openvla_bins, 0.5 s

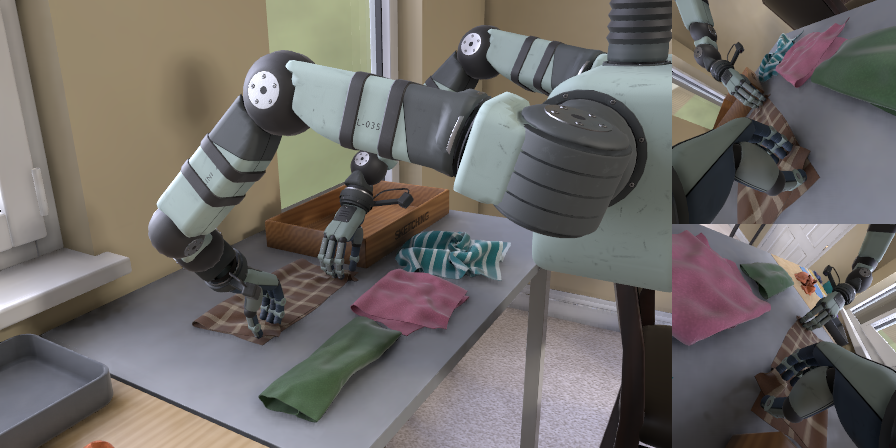R 18 84 1169, -1 96 27, -56 22 -80, 32, tips 12 17 104, 18 62 105, 4 62 105, -10 63 102. L -108 156 982, 9 92 38, -53 37 -76, 27, tips 13 -20 105, 18 -59 106, 3 -59 105, -10 -60 102. Base. Camera 1223, -4 -94 -33

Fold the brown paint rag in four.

127 118 125 130 128 128 126 128 128 128 128 128 128 128 128 128 128 128 128 127 120 125 128 128 129 126 128 129 128 128 126 128 128 126 128 128 126 128 128 128 128
